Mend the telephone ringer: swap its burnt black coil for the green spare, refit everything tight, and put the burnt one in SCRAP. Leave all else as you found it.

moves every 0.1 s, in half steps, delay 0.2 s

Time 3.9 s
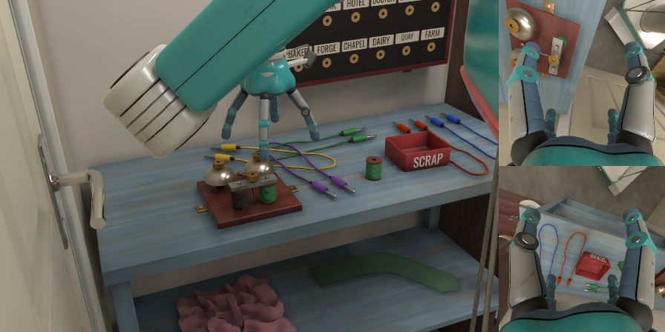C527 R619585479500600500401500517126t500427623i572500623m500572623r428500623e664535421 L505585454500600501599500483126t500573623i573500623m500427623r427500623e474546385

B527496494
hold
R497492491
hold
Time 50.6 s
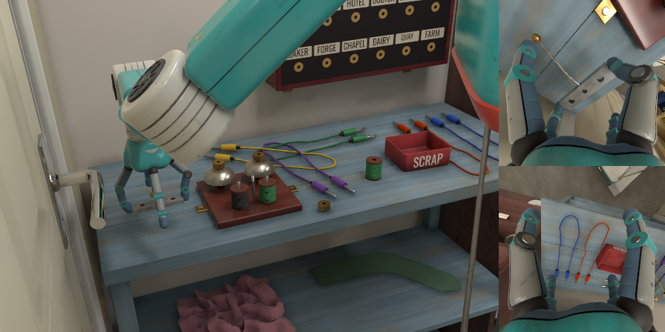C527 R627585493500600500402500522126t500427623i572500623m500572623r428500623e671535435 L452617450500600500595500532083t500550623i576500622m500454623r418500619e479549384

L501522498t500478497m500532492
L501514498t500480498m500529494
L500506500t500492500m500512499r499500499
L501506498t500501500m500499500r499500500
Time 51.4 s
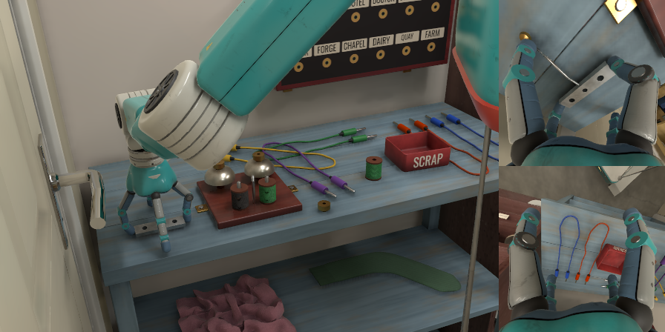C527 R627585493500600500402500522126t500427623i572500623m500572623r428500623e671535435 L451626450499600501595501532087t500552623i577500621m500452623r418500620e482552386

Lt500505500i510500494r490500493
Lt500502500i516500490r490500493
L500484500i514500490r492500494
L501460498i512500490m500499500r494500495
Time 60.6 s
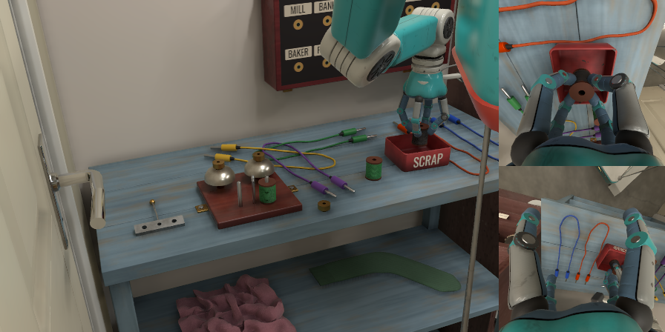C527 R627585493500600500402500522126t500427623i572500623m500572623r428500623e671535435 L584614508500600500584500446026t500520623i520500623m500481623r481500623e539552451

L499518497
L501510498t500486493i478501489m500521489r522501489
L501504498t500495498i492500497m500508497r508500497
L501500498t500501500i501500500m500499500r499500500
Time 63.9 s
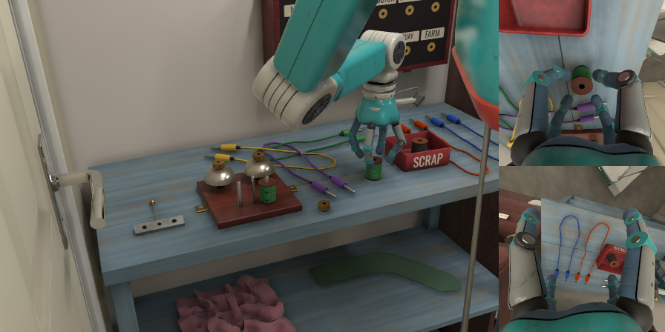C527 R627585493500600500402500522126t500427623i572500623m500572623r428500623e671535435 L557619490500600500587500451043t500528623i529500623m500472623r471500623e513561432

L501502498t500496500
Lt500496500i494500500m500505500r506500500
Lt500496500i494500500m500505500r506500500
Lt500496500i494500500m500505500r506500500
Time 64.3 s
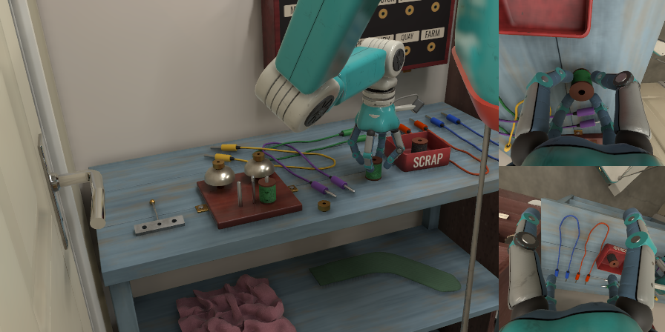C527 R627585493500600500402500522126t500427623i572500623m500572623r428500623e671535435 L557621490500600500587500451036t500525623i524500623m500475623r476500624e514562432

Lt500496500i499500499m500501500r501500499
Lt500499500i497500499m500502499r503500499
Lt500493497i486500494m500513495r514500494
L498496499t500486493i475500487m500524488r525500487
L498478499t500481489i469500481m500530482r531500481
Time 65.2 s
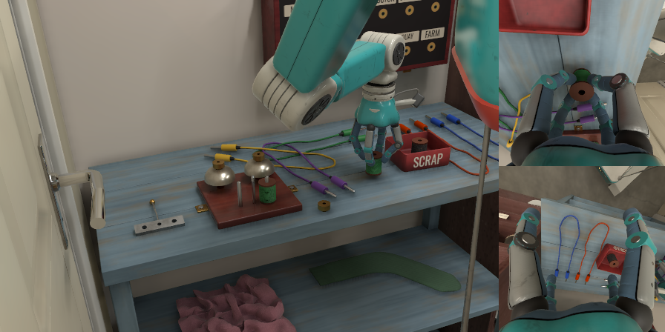C527 R627585493500600500402500522126t500427623i572500623m500572623r428500623e671535435 L556617490500600500587500451026t500519622i519500623m500480623r480500623e512561433

L439424473500498500500
L417450465e422472468
L406476457e409462457
L402492455498498499500e418464443
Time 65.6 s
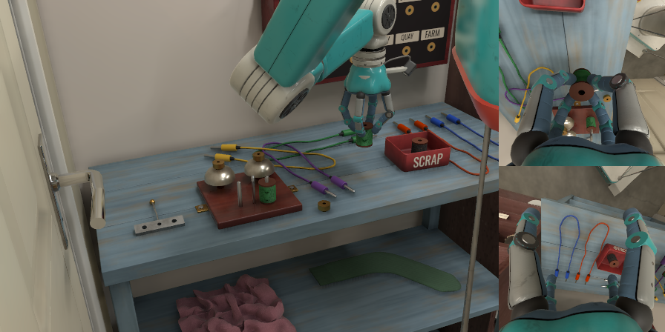C527 R627585493500600500402500522126t500427623i572500623m500572623r428500623e671535435 L548599487500600501588500452026t500519622i519500623m500480623r480500623e503557431

L403496458
L403496458500498500500
L402498455
L402498455499498502500
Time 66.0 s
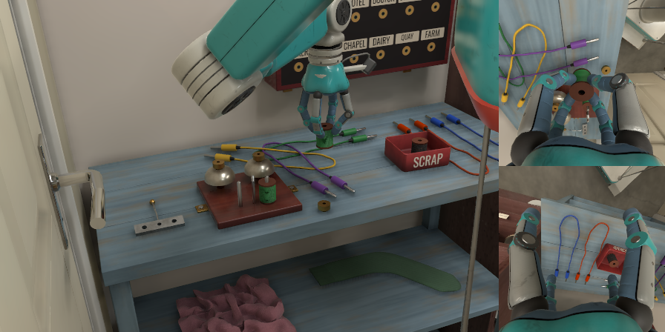C527 R627585493500600500402500522126t500427623i572500623m500572623r428500623e671535435 L527596478500600500588500453026t500519622i519500623m500480623r480500623e485550419

L401498456
L403498458500498500500
L409500459
L426510466
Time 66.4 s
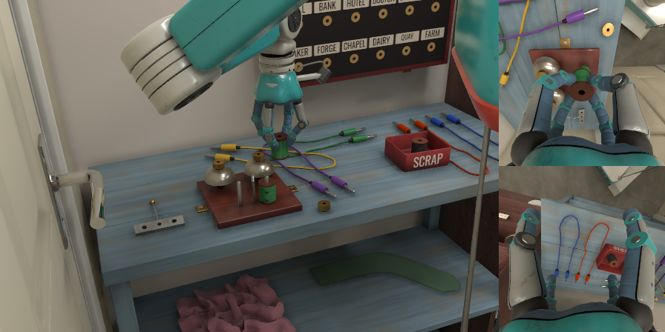C527 R627585493500600500402500522126t500427623i572500623m500572623r428500623e671535435 L505596468500600500589500454026t500519622i519500623m500480623r480500623e473541403

L451520476500498500500
L475524487
L492524497499498502500
L500514500
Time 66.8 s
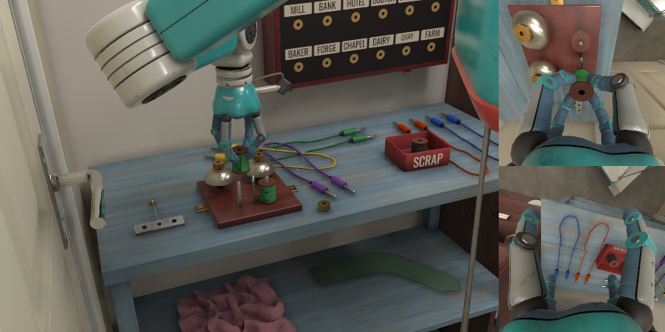C527 R627585493500600500402500522126t500427623i572500623m500572623r428500623e671535435 L489599461500600500589500455026t500519622i519500623m500480623r480500623e469535392

hold
L501498498
hold
hold
L502500501503500499500
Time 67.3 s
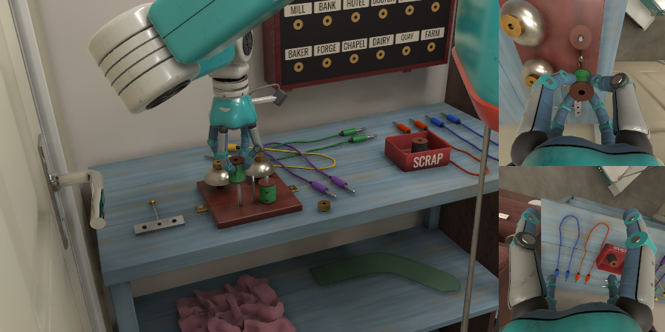C527 R627585493500600500402500522126t500427623i572500623m500572623r428500623e671535435 L488603461500600499590500456026t500519622i519500623m500480623r480500623e470537392

L503502499504500498500
L503504499
L501506498501500498500
L500508500
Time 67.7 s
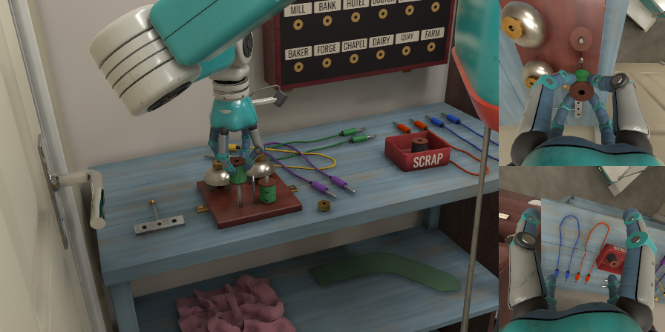C527 R627585493500600500402500522126t500427623i572500623m500572623r428500623e671535435 L489604461501600501590500456026t500519622i519500623m500480623r480500623e470537391

L501508498
L501508498
L499508497
L500508500
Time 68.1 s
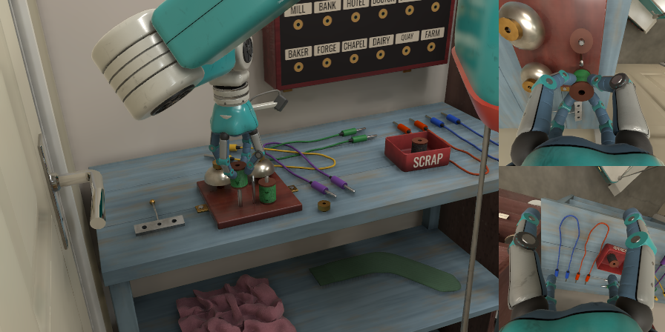C527 R627585493500600500402500522126t500427623i572500623m500572623r428500623e671535435 L489606461501600501590500456026t500519622i519500623m500480623r480500623e471538391

L500508500
L501508498
L499508497
L499508497
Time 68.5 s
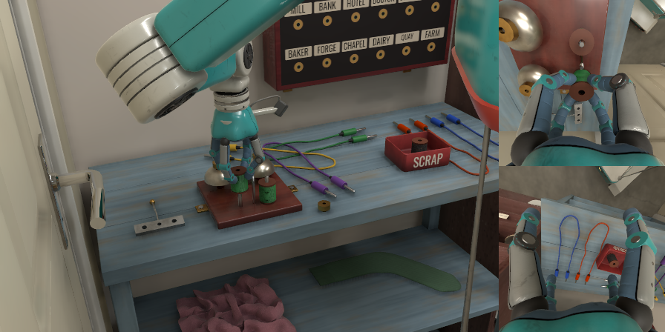C527 R627585493500600500402500522126t500427623i572500623m500572623r428500623e671535435 L489609461501600501590500456026t500519622i519500623m500480623r480500623e471539391

L501508498
L500508500
L500508500
L501508498
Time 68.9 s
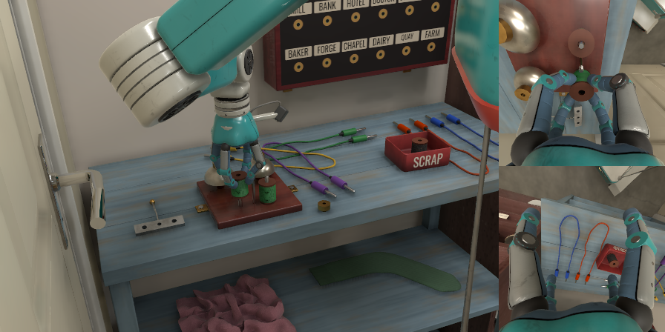C527 R627585493500600500402500522126t500427623i572500623m500572623r428500623e671535435 L489611461501600501590500456026t500519622i519500623m500480623r480500623e472540391

L499508497
L498508499
L501508498
L501508498
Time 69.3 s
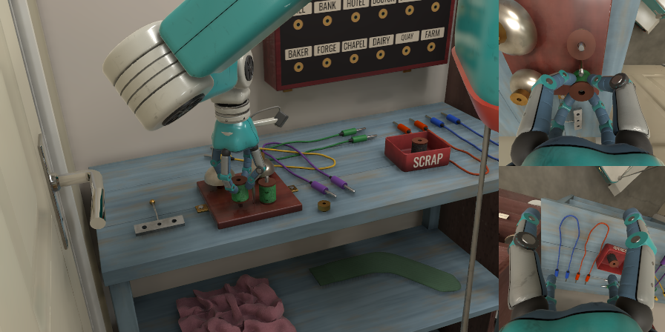C527 R627585493500600500402500522126t500427623i572500623m500572623r428500623e671535435 L489614461501600501590500456026t500519622i520500623m500480623r481500623e473542392

L498508499
L498508499
L501508498
L501506498
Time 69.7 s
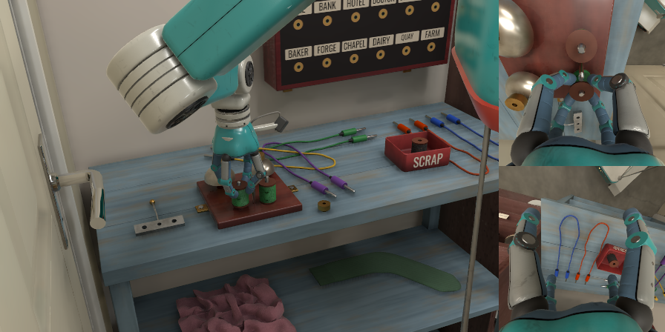C527 R627585493500600500402500522126t500427623i572500623m500572623r428500623e671535435 L489616461501600501590500456026t500519622i520500623m500480623r481500623e474543392

hold
L499500497
hold
hold
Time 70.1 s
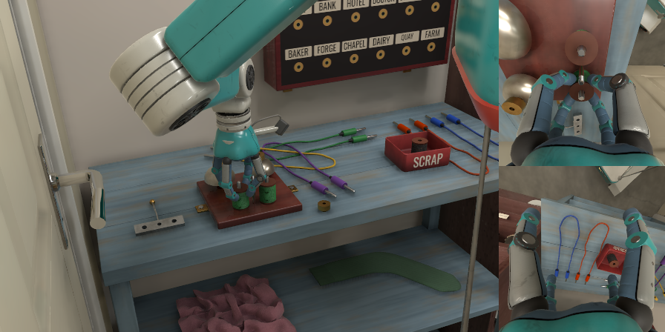C527 R627585493500600500402500522126t500427623i572500623m500572623r428500623e671535435 L489617461501600501590500456026t500519622i520500623m500480623r481500623e474543392

L500498500
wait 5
Li471499482r529499482
hold
Lt500487493i477499488m500522488r523499488
Lt500495498i492500497m500508497r508500497
Lt500501500i501500500m500499500r499500500
Lt500502500i502500500m500498500r498500500
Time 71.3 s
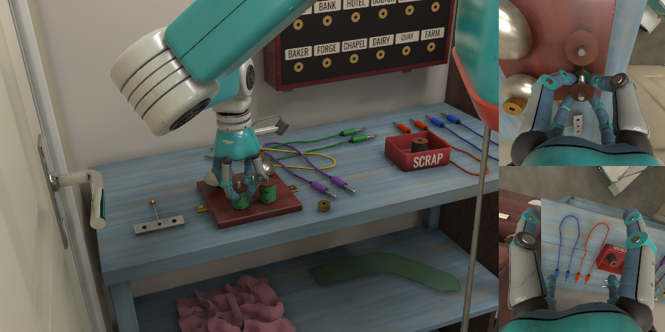C527 R627585493500600500402500522126t500427623i572500623m500572623r428500623e671535435 L489617461501600501590500456026t500519622i520500623m500480623r480500623e474543392

Lt500503500i503500500m500497500r497500500
Lt500504500i504500500m500496500r496500500
Lt500507500i508500499m500493500r492500499
Lt500505500i506500499m500495500r494500499
Li504500500r496500500
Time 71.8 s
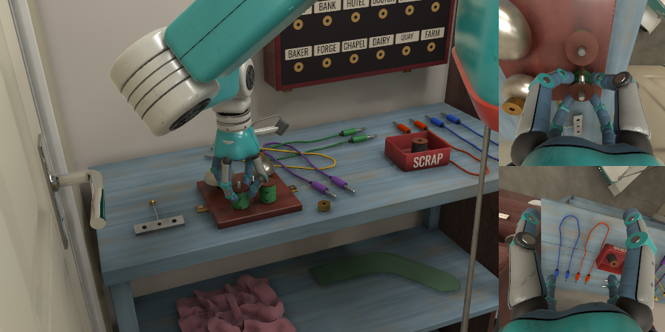C527 R627585493500600500402500522126t500427623i572500623m500572623r428500623e671535435 L489618461501600501590500456035t500524623i524500624m500476623r476500624e474543392

hold
L500494500
L499478497t500501501
L497460498500498500500
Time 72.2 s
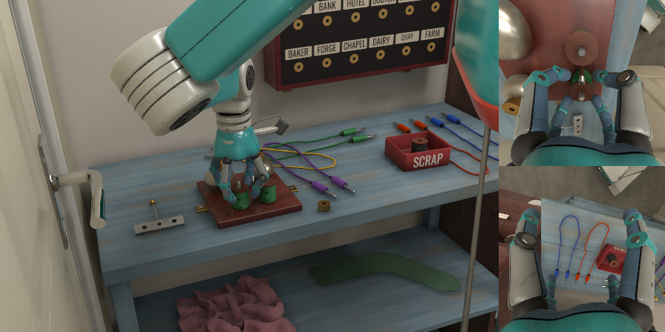C527 R627585493500600500402500522126t500427623i572500623m500572623r428500623e671535435 L489617461501600501590500456043t500528623i529500623m500472623r471500623e474544392

L488442497500486500500
L476432493500474500500
L445450484497468501500
L417474479497466501500
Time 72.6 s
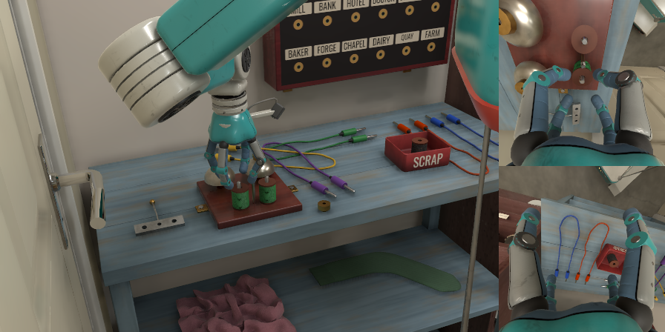C527 R627585493500600500402500522126t500427623i572500623m500572623r428500623e671535435 L487608461501600501593500462044t500529623i529500623m500472623r471500623e472540391

L405490476500466500500
L403500475500466500500
L407516477499466502500
L414532480499468502500
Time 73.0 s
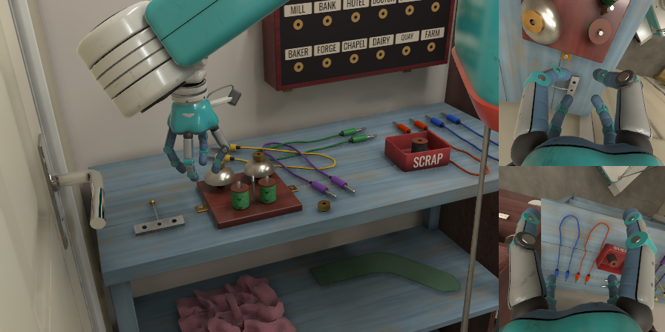C527 R627585493500600500402500522126t500427623i572500623m500572623r428500623e671535435 L469603456501600500599499487044t500529624i529500623m500472623r471500623e469535385

L438548484500468500500
L464558490502466501500
L483554496501466503500
L496540499499470502500
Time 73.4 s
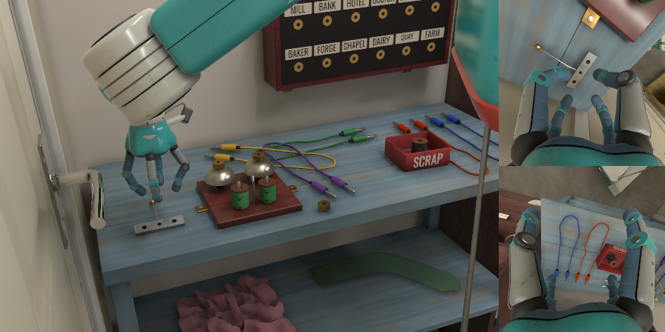C527 R627585493500600500402500522126t500427623i572500623m500572623r428500623e671535435 L453612452501600500599499513044t500529624i529500623m500472623r471500623e470537385

L500520500499482502500
hold
hold
hold
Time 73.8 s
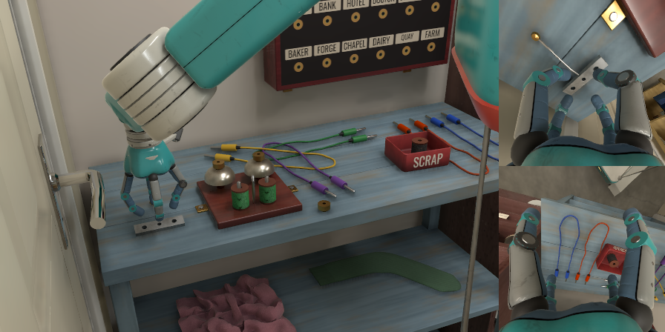C527 R627585493500600500402500522126t500427623i572500623m500572623r428500623e671535435 L451619452500600500595500531044t500529624i529500623m500472623r471500623e474542387

Lt500502501i503500501m500497501r497500501
Lt500512503i520500503m500487503r485500502
Lt500525503i545500498m500471503r462500501
Lt500536500i555500490m500462500r442500489
Lt500533497i545500487m500466497r447500484
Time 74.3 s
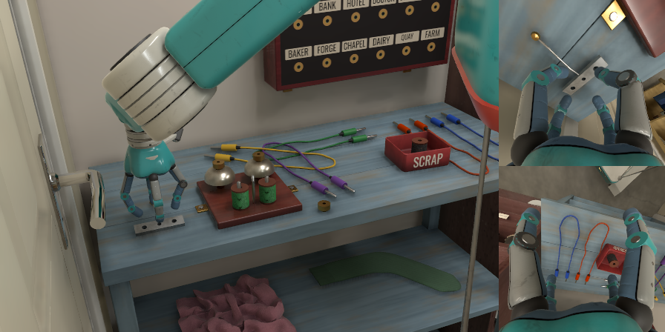C527 R627585493500600500402500522126t500427623i572500623m500572623r428500623e671535435 L451619452500600500595500531056t500535626i538500626m500466625r464500625e474542387

Li526500488m500479496
Li511500493
Li508500493r494500495
Li507500494r497500497
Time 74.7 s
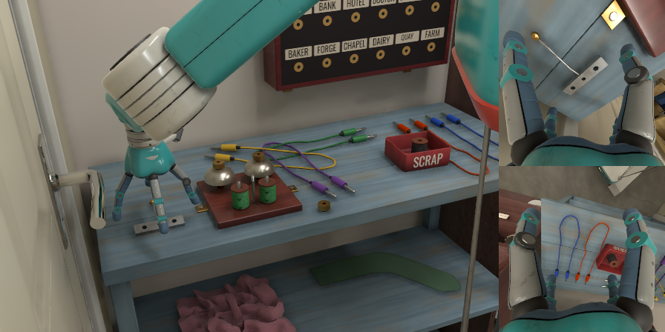C527 R627585493500600500402500522126t500427623i572500623m500572623r428500623e671535435 L451619452500600500595500530126t500571624i588500615m500429624r408500612e474542387

L500506500
L500520500
L500528500t500491500m500508500
L500526500t500488500m500512500
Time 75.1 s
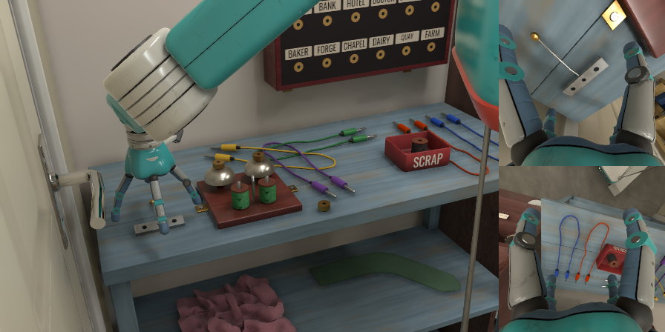C527 R627585493500600500402500522126t500427623i572500623m500572623r428500623e671535435 L451620452500600500595500530126t500573623i595500609m500428623r406500611e474543387

L501520498t500489500m500512500
L499512497t500491499m500511499
L498506499t500493500m500511500
L500504500m500511500
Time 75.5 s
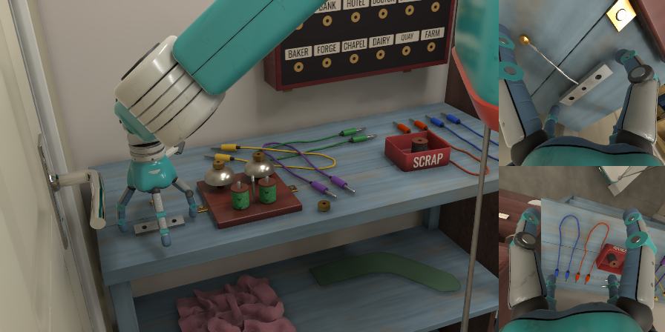C527 R627585493500600500402500522126t500427623i572500623m500572623r428500623e671535435 L451626452500600500595500530108t500561624i596500609m500440623r407500611e476545389

Lt500495500m500505500
Lt500494500m500505500
Lt500492500m500504500
Lt500501500
